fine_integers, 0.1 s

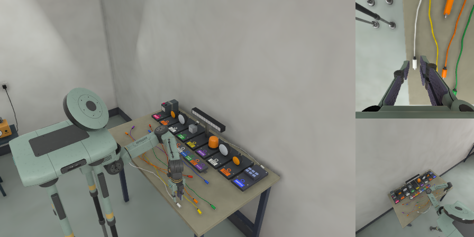R 442 -376 62, 0 0 -100, 100 -2 0, 24. Base. Camera -169 -1246 1301, 49 68 -55, 81 -59 -1
44230,-37550,6162,22401,21999,36,2442,0,0,0

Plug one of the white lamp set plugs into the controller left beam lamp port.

44230,-37550,5662,22415,21990,53,2446,-5,13,0
